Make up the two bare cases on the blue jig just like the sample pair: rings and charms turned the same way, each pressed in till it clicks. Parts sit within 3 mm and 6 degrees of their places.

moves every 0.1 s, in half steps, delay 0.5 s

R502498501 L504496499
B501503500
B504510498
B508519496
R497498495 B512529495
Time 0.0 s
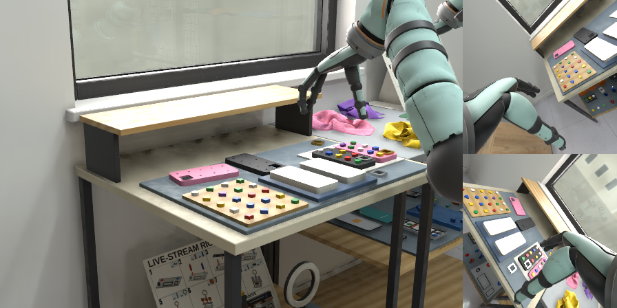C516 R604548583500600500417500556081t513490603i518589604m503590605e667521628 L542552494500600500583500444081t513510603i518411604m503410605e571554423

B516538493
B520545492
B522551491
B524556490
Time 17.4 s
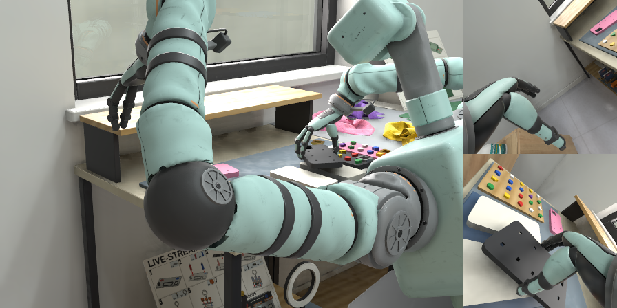C516 R554603602500600500403500477073t513497605i518583606m503584605e648553596 L467552464500600500577500436081t513510603i518411604m503410605e490554391

R515502488500468500500
R512504491500474500500
R507508494500482500500
R503510497500488500500
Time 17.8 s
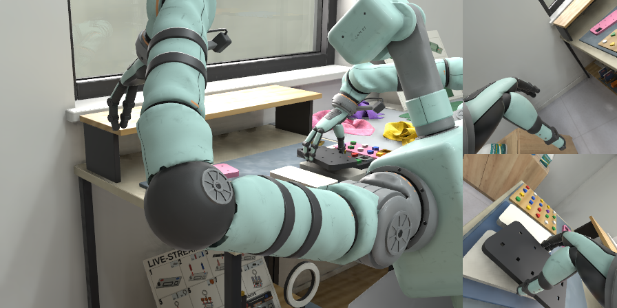C516 R558603599500600499413500451073t512498605i518583606m504584606e648553596 L467552464500600500577500436081t513510603i518411604m503410605e490554391

R502506499t502517501m500495500
hold
hold
hold
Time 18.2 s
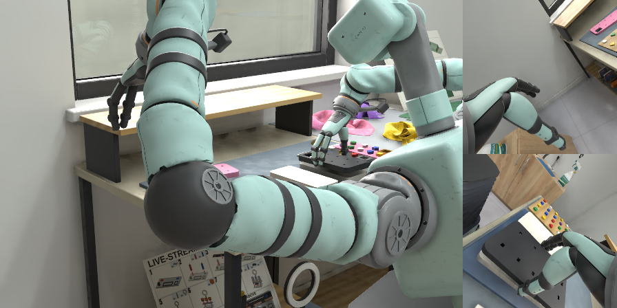C516 R560605598500600500422500437073t512498605i518583606m504584606e647554597 L467552464500600500577500436081t513510603i518411604m503410605e490554391

hold
hold
R502496499502500499500
R502498499
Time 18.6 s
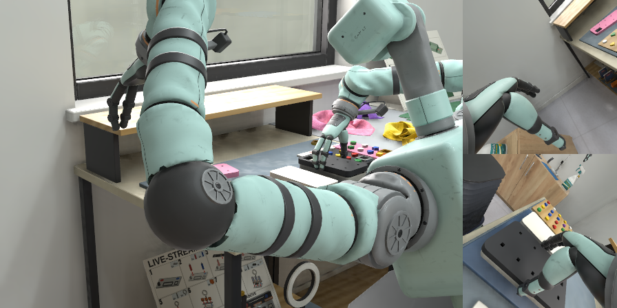C516 R560606598500600500424500435073t513497605i517583606m503584606e646554597 L467552464500600500577500436081t513510603i518411604m503410605e490554391

R501500498
R501504498
R502506499
R502506499
R502506499
R501506498
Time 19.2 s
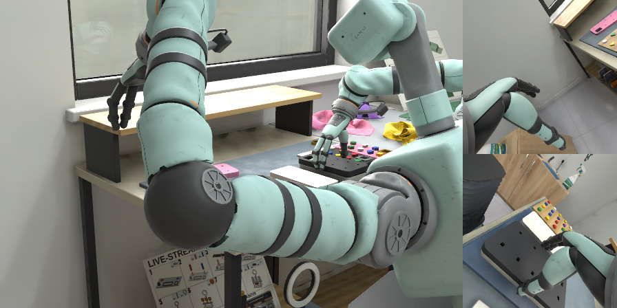C516 R560606598500600500424500435073t513497605i517583606m503584606e646554597 L467552464500600500577500436081t513510603i518411604m503410605e490554391

R501504498
hold
R502498499
hold
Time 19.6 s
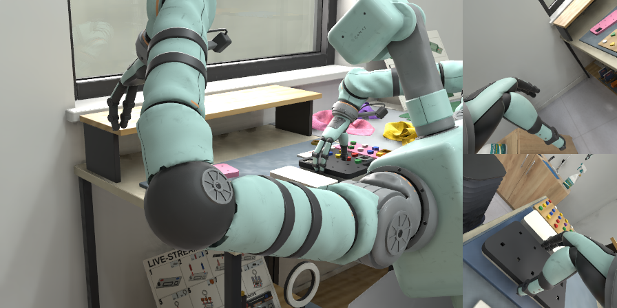C516 R560608598500600500424500435073t513497605i517583606m503584606e646554597 L467552464500600500577500436081t513510603i518411604m503410605e490554391

Rt500513501i500490501m500497500
Rt500504501i500497501m500499500
R502496499t500499500i500501500m500501500
Rt500499500i500501500m500501500
R502496499t500499500i500501500m500502500
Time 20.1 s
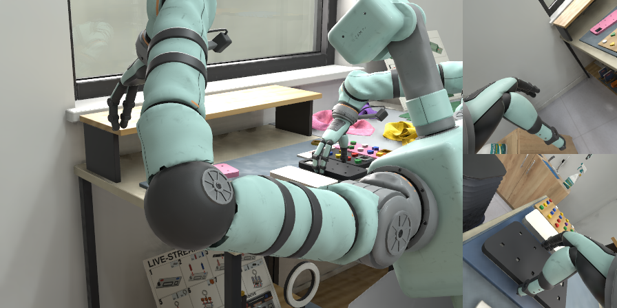C516 R560609598500600500424500435076t513496604i518585605m503584605e646554597 L467552464500600500577500436081t513510603i518411604m503410605e490554391

R502484499t500498500i500502500m500503500
R502468499t500495499i500503499m500504500
R510454506t500495499
R523448515
R539456529m500501500
R550472540i500503499
R545484538
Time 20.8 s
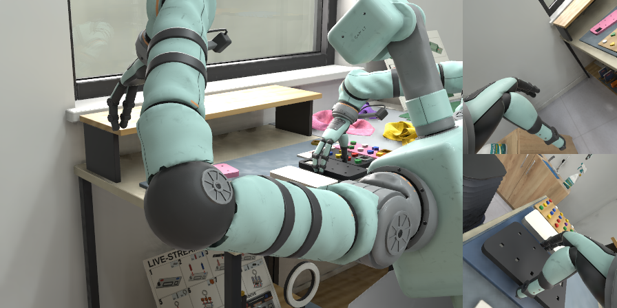C516 R561607598500600500424500435080t513494604i518587605m503587605e647554597 L467552464500600500577500436081t513510603i518411604m503410605e490554391

R535492530500502500500
R527496522
R523496517
R518496512
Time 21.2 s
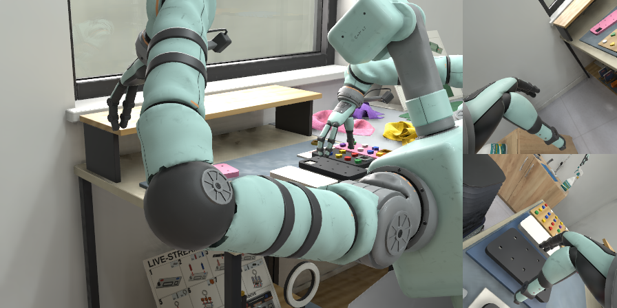C516 R568597604500600500424500435081t513489603i518586605m503589605e652553594 L467552464500600500577500436081t513510603i518411604m503410605e490554391

hold
hold
R502498499
hold
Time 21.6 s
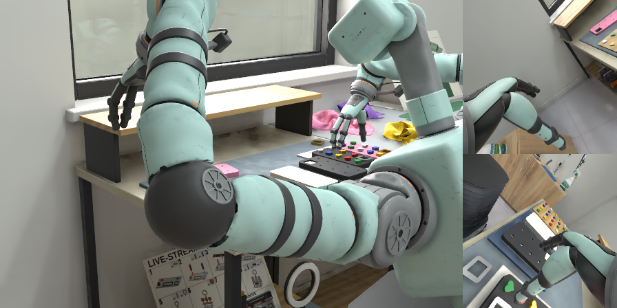C516 R574596610500600500423500436081t513489603i518588605m503589605e655553592 L467552464500600500577500436081t513510603i518411604m503410605e490554391

hold
hold
hold
hold
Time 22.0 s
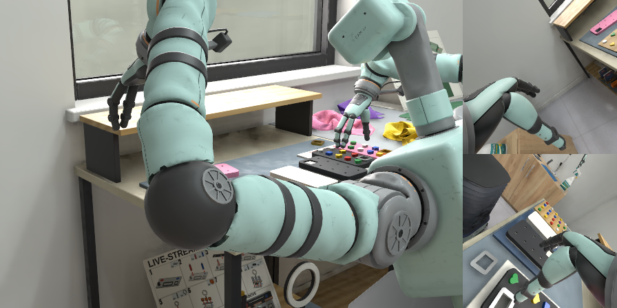C516 R576596611500600500423500436081t513489603i518588605m503589605e655553592 L467552464500600500577500436081t513510603i518411604m503410605e490554391

R499496498
hold
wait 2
B499493499
B496479496
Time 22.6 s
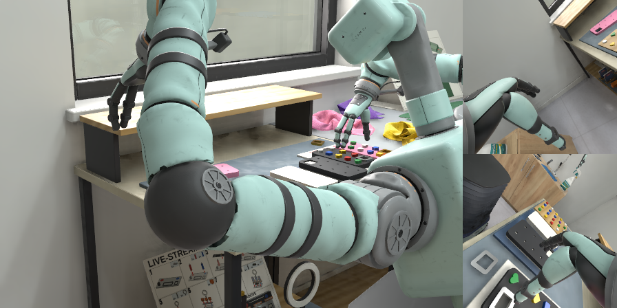C516 R575596611500600500423500436081t513489603i518588605m503589605e655553592 L467552464500600500577500436081t513510603i518411604m503410605e490554391

B492465493
B490456492
B490454492
B492461492
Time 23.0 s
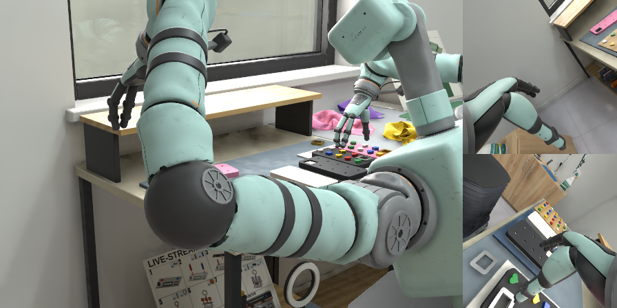C516 R577596612501600501423501436081t513489603i518588605m503589605e656553593 L468553465501600500577500436081t513510603i518411604m503410605e490554392

B495474495
hold
hold
hold
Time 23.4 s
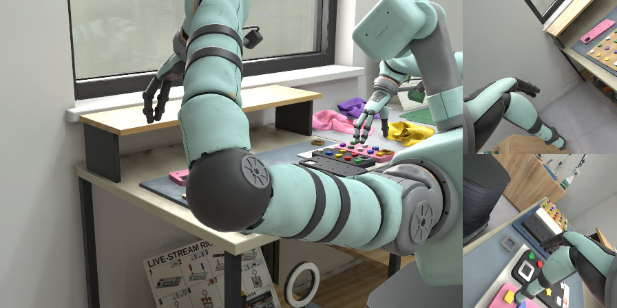C516 R595596624500600500422500438081t513489603i518588605m503589605e674553603 L484551480499600499575500434081t513510603i518411604m503410605e503553406

hold
hold
hold
hold
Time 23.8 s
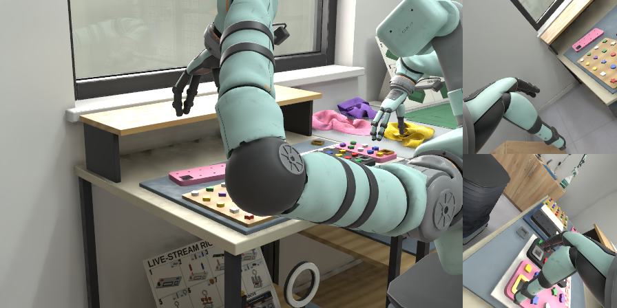C516 R601596628500600500421500438081t513489603i518588605m503589605e680553607 L488552485500600500575500434081t513510603i518411604m503410605e508554411

hold
hold
hold
Le493504506
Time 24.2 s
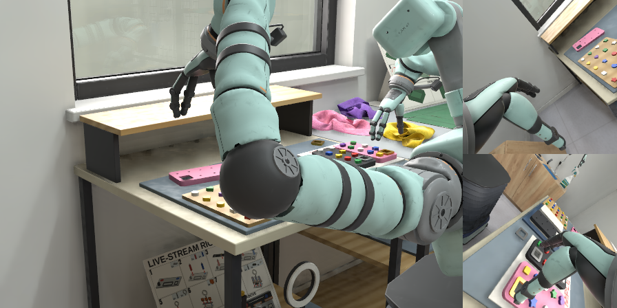C516 R601596628500600500421500438081t513489603i518588605m503589605e680553607 L489552485500600500575500434081t513510603i518411604m503410605e508554411

hold
Le488510509
Le483514515
Le483514515
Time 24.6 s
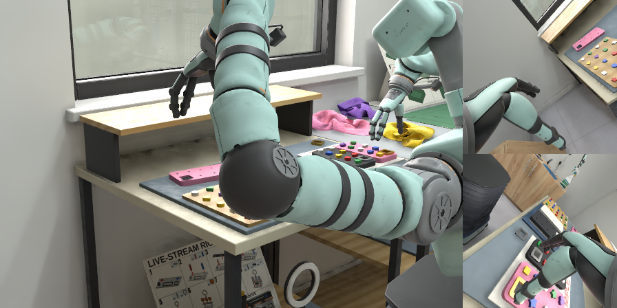C516 R601596628500600500421500438081t513489603i518588605m503589605e680553607 L488552485500600500575500434081t513510603i518411604m503410605e508554411

Le480518518
R501496502500502500500t500504501i500495501m500496500 L503498503e484510517
R495498512500508500500t500510501i500490501m500490500 L502498522500502500500e495488512
R487498522500514500500t500512501i500489500m500488500 L500498537e499472513
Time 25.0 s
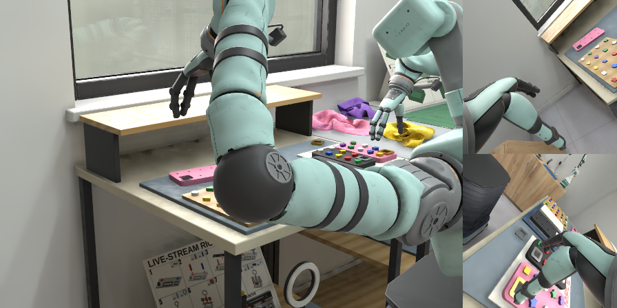C516 R601596628500600500421500438081t513489603i518588605m503589605e680553607 L488552485500600500575500434081t513510603i518411604m503410605e505556413

R482496527500518500500t500513500m500489500 L498498546502504499500e484484531
R483496529500520500500t500511500i500493499m500489500 L500498554
R480498534500524500500t500503500i500499500m500498500 L499500565502504499500
R473496545502530501500t500502500i500499500m500499500 L497500582501506502500
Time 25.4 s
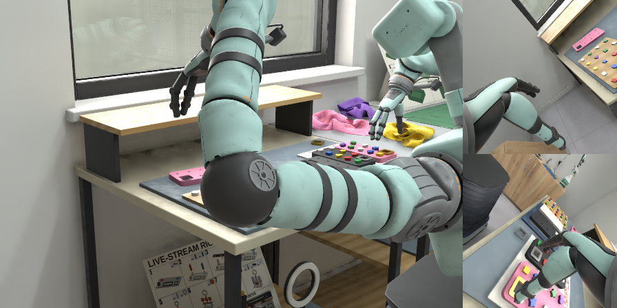C516 R600596629500600500420500440078t513493604i517583606m503585605e679553607 L488552487500600500574500433081t513510603i518411604m503410605e503557416

R467496554502534501500t500503500i500496500m500497500 L499502598501508502500
R467496556502538501500t500507500m500497500 L501504603502508501500
R467496556502538501500t500501500i500499500m500499500 L498508602502506501500
R467494556502538499500t500501500i500499500m500499500 L498510600502506501500e482524610
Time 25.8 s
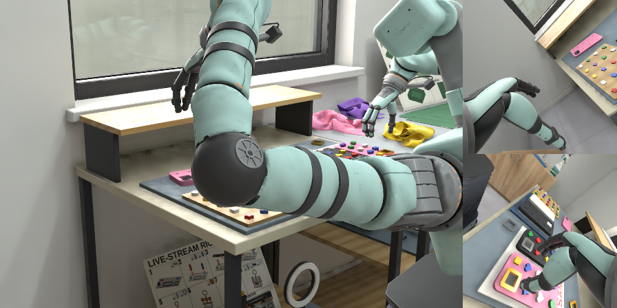C516 R596596636501600499411500454054t513506604i517573605m503573605e675551609 L487552499501600500573499431081t513510603i518411604m503410605e497555426

R465494555502538499500m500498500 L498512600502506499500e489532613
R463496555502538501500 L498516600502508499500e498534608
R465496557502538501500 L496518600502508501500
R467496554502536501500 L497522598504506501500
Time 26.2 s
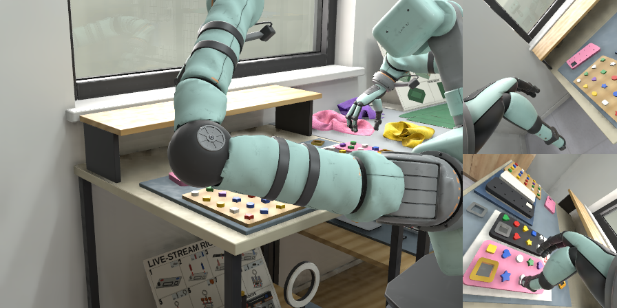C516 R587596651500600500401500483049t513510605i517571605m503571605e669550612 L486554525500600499569499427081t513510603i518411604m503410605e489556449

R468498552502536501500 L497528596504506501500
R471502545502532501500 L495532597502506501500
R478508535502526501500 L496536594502506499500
R487512520502520499500 L495544590502506499500
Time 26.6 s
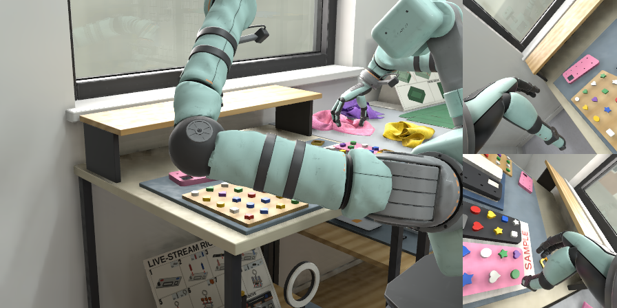C516 R580596663501600500400501509048t513510605i517570605m503570606e659550615 L485557545500600499565499424081t513510603i518411604m503410605e489561473

R493510506502512499500 L494550586502508501500e540542574
L494558580504508501500e540542566
L495568576502506501500
R501496496 L495576568502506501500
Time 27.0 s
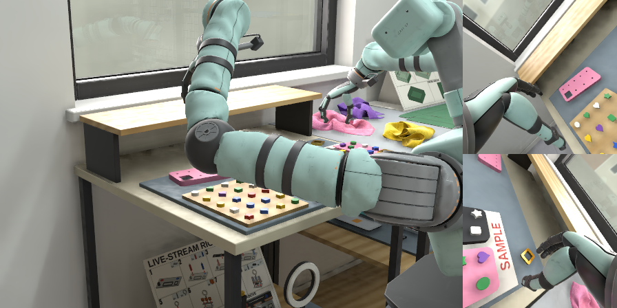C516 R573598674500600499406500534047t513510605i517570605m503569606e650550617 L485565571501600499561498420081t513510603i518411604m503410605e494567492

L496584555504506501500
L495590543504506501500
L494592531502506499500
R499494496500502500500 L496584516502504499500
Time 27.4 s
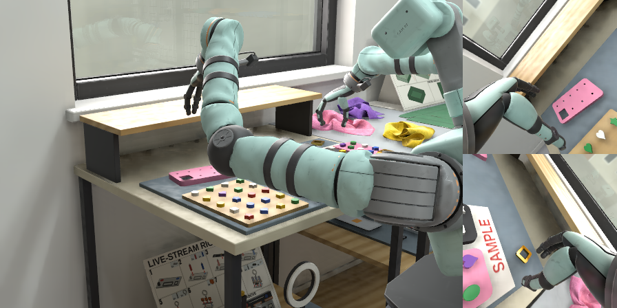C516 R573600675500600500407500537047t513510605i517570605m503569606e649550617 L484579590500600498556499417081t513510603i518411604m503410605e503573507

L497572505502504499500
R501496496 L498552499
L499534496502502499500
L501514496
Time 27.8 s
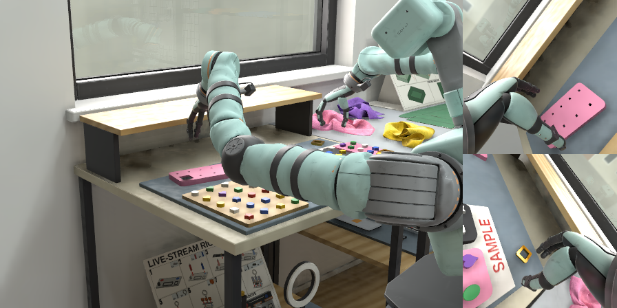C516 R573600675500600500407500537047t513510605i517570605m503569606e649550617 L483598600500600499552499414081t513510603i518411604m503410605e508580512

hold
hold
hold
hold
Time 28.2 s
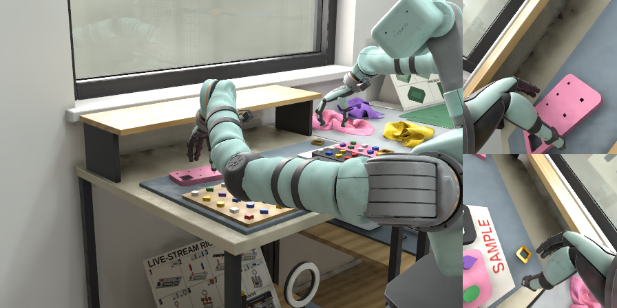C516 R573600675500600500407500538047t513510605i517570605m503569606e649550617 L483609600500600500550500413081t513510603i518411604m503410605e508587511

L500496494
R501494496 L502494493
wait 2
L501496496
hold
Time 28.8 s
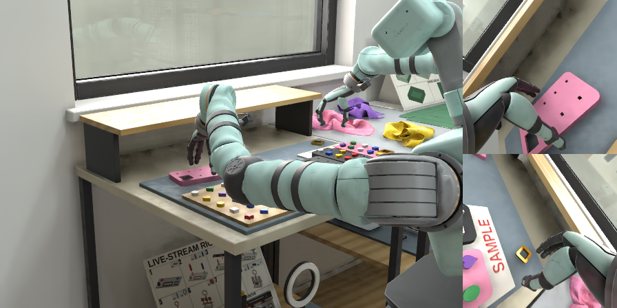C516 R573600675500600500407500538047t513510605i517570605m503569606e649550617 L483609600500600500550500413081t513510603i518411604m503410605e508588510

L501500496
L500506500
L500510500
L501514498500498500500
L501514498
L501510498
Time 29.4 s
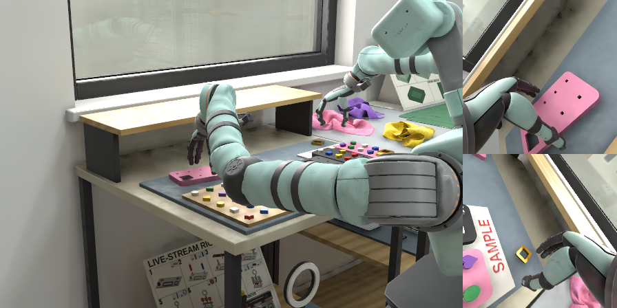C516 R573600674500600500407500538047t513510605i517570605m503569606e649550617 L483609600500600500550500413081t513510603i518411604m503410605e508588510

L501506496
hold
hold
hold
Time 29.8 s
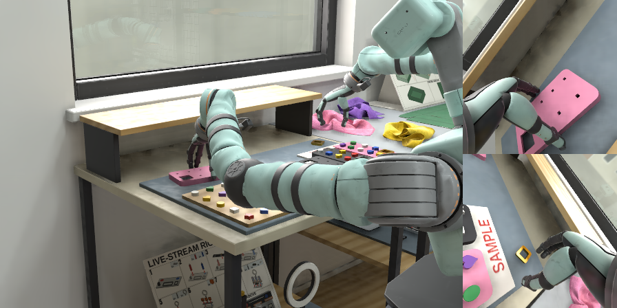C516 R573600674500600500407500538047t513510605i517570605m503569606e649550617 L483613601500600500551500414081t513510603i518411604m503410605e508589510

L501498496500500500500t500495501i500505501m500505500
hold
Li500505501m500506500
Lt500494500i500505500m500506500
Lt500499500i500501500m500507501
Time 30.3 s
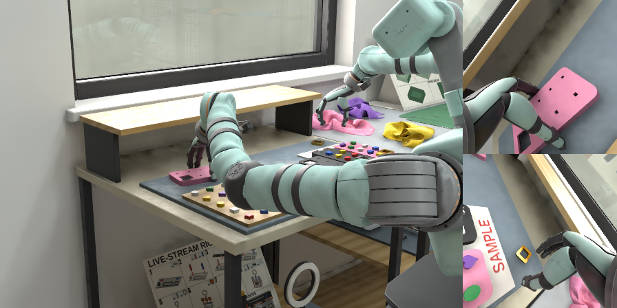C516 R573600674500600500407500538047t513510605i517570605m503569606e649550617 L483614601500600500551500414081t513510603i518411604m504410605e508590510

Lm500507501
Lm500507501
hold
hold
hold
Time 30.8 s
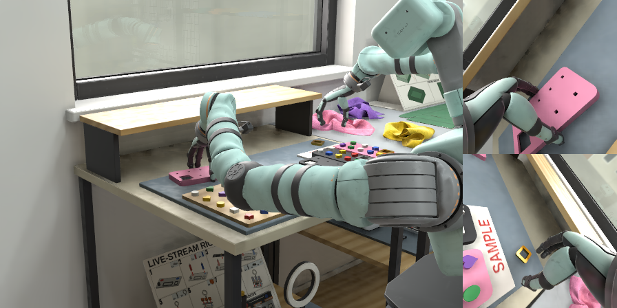C516 R573600674500600500407500538047t513510605i517570605m503569606e649550617 L483614601500600500551500414078t513506604i518416605m504415605e508590510

Lm500506500
hold
Lm500501500
Lt500491502i500505501m500502501
Lt500484502i500509502m500504501
Lt500480502i500512502m500507501
hold
Li499512501m500508500
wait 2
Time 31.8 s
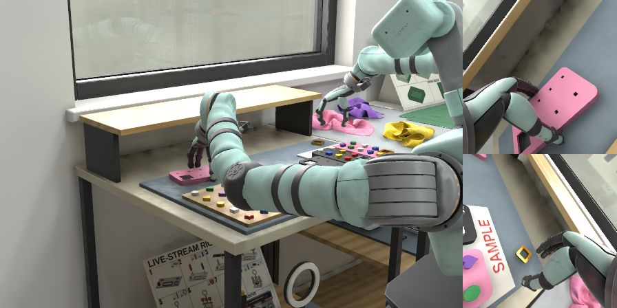C516 R573600674500600500407500538047t513510605i517570605m503569606e649550617 L483613600500600500551500414074t513504605i518417606m504417605e508590510

L501490496
L501474496
L505458495500506500500
L514452492500516500500
L526456489500526500500
L541470483500534500500
L552484478500536500500
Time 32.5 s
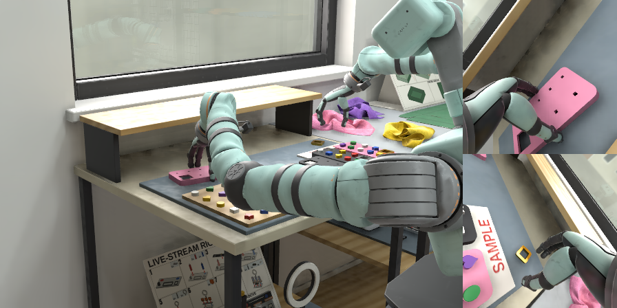C516 R573600675500600500407500538047t513510605i517570605m503569606e649550617 L483611600500600500551500414073t513503605i517418605m503417605e508589510

L558492476499536498500
L558496476499538498500
L558496476499538498500
L558496476499536498500
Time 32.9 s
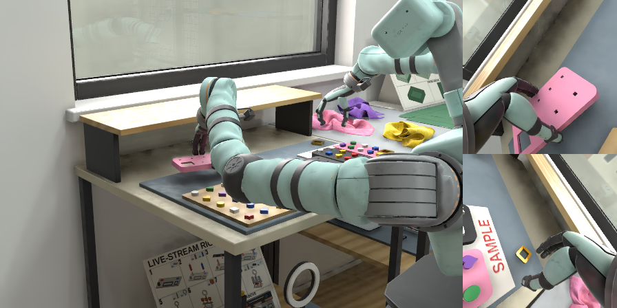C516 R573600674500600500407500538047t513510605i517570605m503569606e649550617 L488603599499600500534500406073t513503605i517418605m503417605e507587509

L556498479499536498500
L556498479499538498500
L558496476499538498500
L558498476499538498500
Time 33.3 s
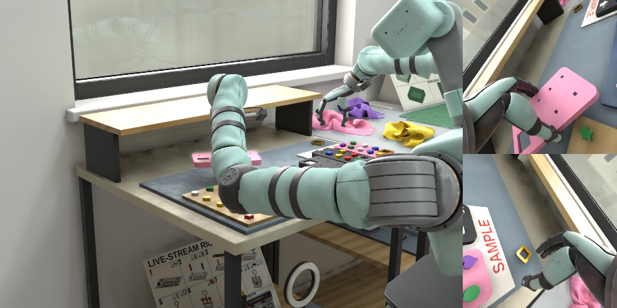C516 R573600674500600500407500538047t513510605i517570605m503569606e649550617 L499603595499600500509500400073t513503605i517418605m503417605e505592506

L558498478499538498500
L558496478499538498500
L558496476499538498500
L556498477500536500500
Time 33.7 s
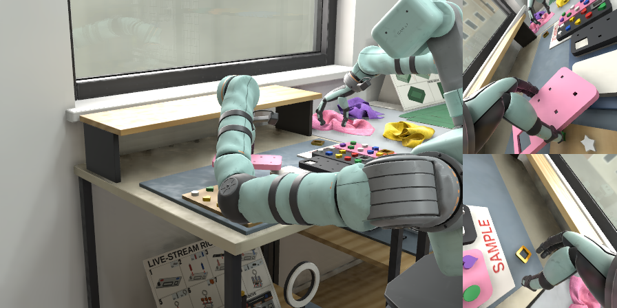C516 R573600674500600500407500538047t513510605i517570605m503569606e649550617 L514603590499600500477500403073t513503605i517418605m503417605e505596505

L556498479499536498500
L554498479498534499500
L547500481498530501500
L535504484500524500500
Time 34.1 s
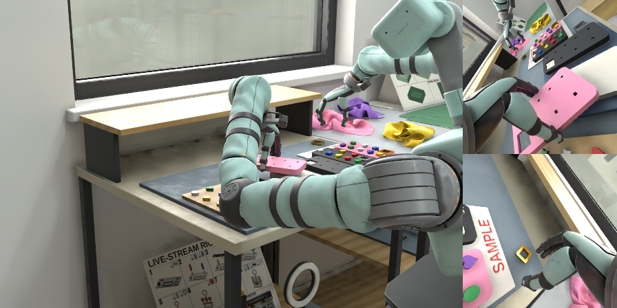C516 R573600674500600500407500538047t513510605i517570605m503569606e649550617 L526603585500600501450500413073t513503605i517418605m503417605e506597505

L520512490499516498500
L509512495499510498500
hold
L501498496
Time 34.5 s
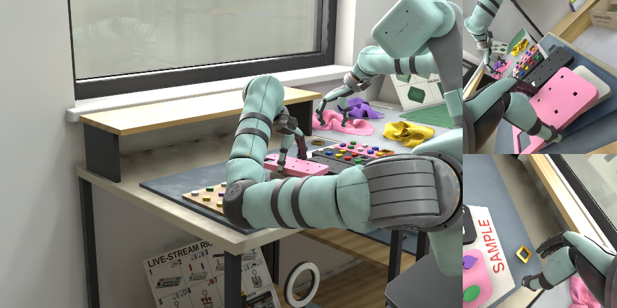C516 R573600674500600500407500538047t513510605i517570605m503569606e649550617 L537603582499600500432500427073t513503605i517418605m503417605e508598507

hold
hold
L499498498
L498500501
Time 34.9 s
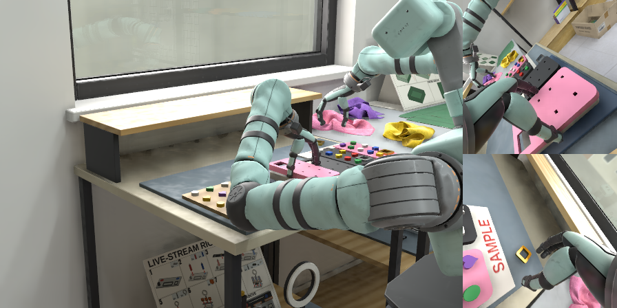C516 R573600674500600500407500538047t513510605i517570605m503569606e649550617 L541605581500600500424500435073t513503605i517418605m503417605e509600507

L498502501500498500500
L499502498
L501504498
L501506498
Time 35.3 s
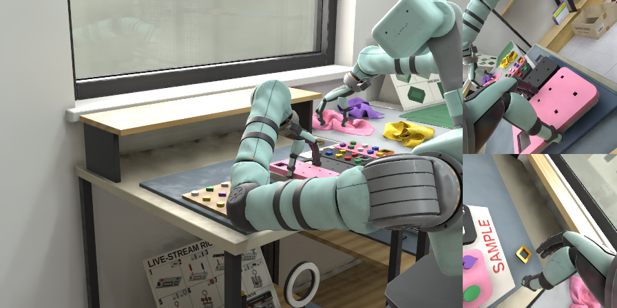C516 R573600674500600500407500538047t513510605i517570605m503569606e649550617 L541606581500600500424500435073t513503605i517418605m503417605e509600507

L499506498
L499506498
L499504496
hold
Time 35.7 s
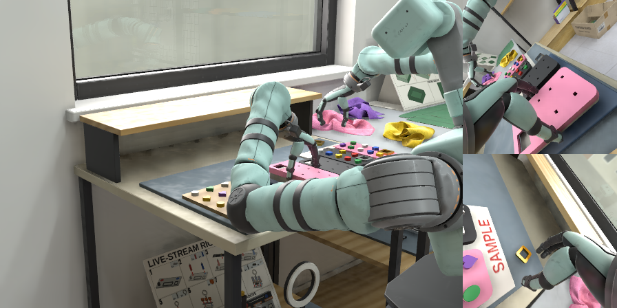C516 R573600674500600500407500538047t513510605i517570605m503569606e649550617 L541607581500600500425500434073t513503605i517418605m503417605e509601507

hold
R489498497501500502500 Lt500487501i500509501m500506500
R474500497501500504500e470500504 Lt500495501i500504501m500502500
R460508498 Lt500501500i500499500m500499500
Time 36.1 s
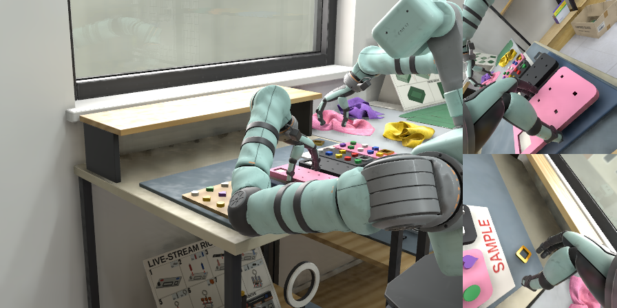C516 R573600674500600500407500538047t513510605i517570605m503569606e649550617 L541609581500600500425500434073t513503605i518418605m504417605e510602506

R457518501 L499494498t500501500i500499500m500499500
R467532501 L499480498t500502500i500499500m500499500
R481538499 L501466496500496500500t500502500i500498500m500498500
R493530496 L498464494500484500500t500504499i500497500m500495500
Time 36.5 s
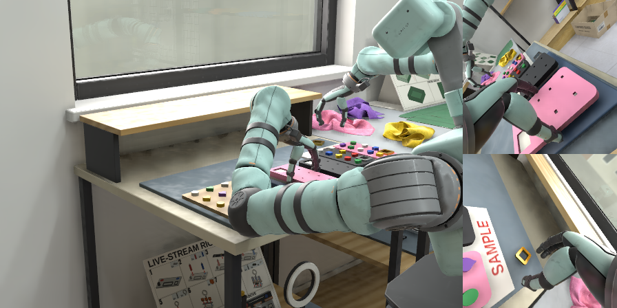C516 R569600675498600500407498538047t513510605i517570605m503569606e647550618 L541609581500600500425500434075t513504605i518417605m504417605e510602506

R499518496 L495468489500474500500t500504499i500496499e490492494
R501508496 L490474484502468499500
L484478479502464499500
L481484476500462500500
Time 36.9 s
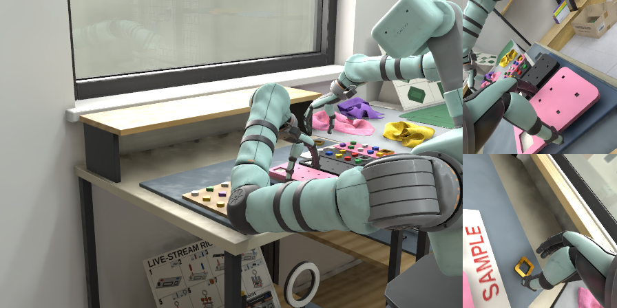C516 R562608675499600500407499538047t513510605i517570605m503569606e640553619 L540605581500600500427500432080t513507604i518414605m504414605e509599507

L479488475500464500500
L479492475500464500500
L479494475500464500500
L479494475500464500500e485498475
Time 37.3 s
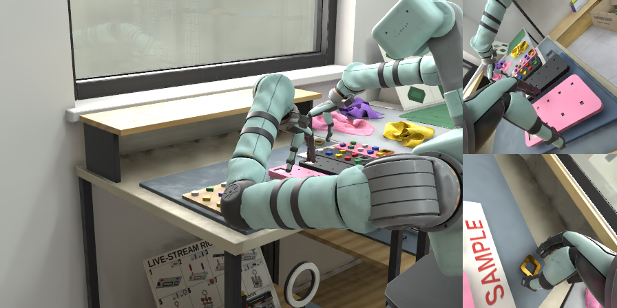C516 R562611675498600500407498538047t513510605i517570605m503569606e639554619 L538600578500600501443500418081t513510603i518414605m504411605e505597503

L478496473499464498500e485498475
L478496473499464498500e483492476
L479498475498464501500e486488477
L479496475498464501500e486486477
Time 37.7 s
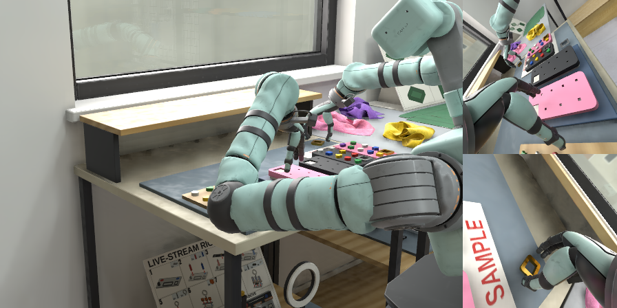C516 R562611675498600500407498538047t513510605i517570605m503569606e639554619 L533599573500600501469500405081t513510603i518414605m504411605e500596496

L480496472500464500500
L479496475500464500500
L479496475500464500500
L479496475500464500500
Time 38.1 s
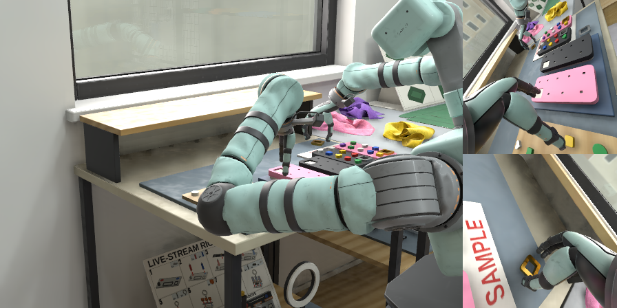C516 R562611675498600500407498538047t513510605i517570605m503569606e639554619 L528599568500600500497500400081t513510603i518414605m504411605e496593490

L479496475500464500500
L481496474498464501500
L481496474498464501500e493476488
L481496476500468500500
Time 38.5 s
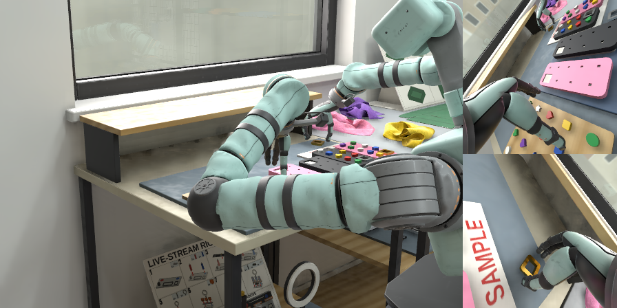C516 R562611675498600500407498538047t513510605i517570605m503569606e639554619 L523599562500600500529500404081t513510603i518414605m504411605e492588485

L484496479500474500500
L488496487500480500500
L493496489500486500500
hold
